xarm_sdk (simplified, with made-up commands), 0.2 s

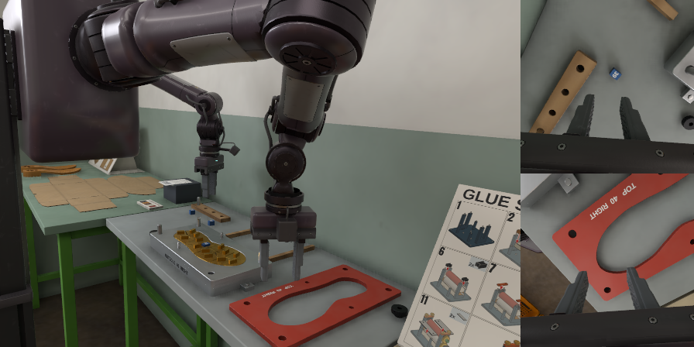R 309 -302 94, 0 0 -100, 86 -51 0, 48. L 485 254 105, 0 0 -100, -87 -49 0, 32. Base. Camera -118 -775 399, 61 77 -19, 79 -61 3
right.set_servo_cartesian([309.0, -302.2, 94.1, -179.9, -0.1, 59.6])
right.set_gripper_position(369)
left.set_servo_cartesian([485.2, 253.9, 104.9, 179.8, 0.0, -60.6])
left.set_gripper_position(245)
base.move(0.0, 0.0, 0.0)

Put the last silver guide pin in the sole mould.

right.set_servo_cartesian([309.1, -302.2, 94.1, -179.9, 0.0, 59.6])
left.set_servo_cartesian([498.0, 309.6, 100.3, 179.8, 0.2, -60.6])
base.move(0.1, -0.1, 0.0)
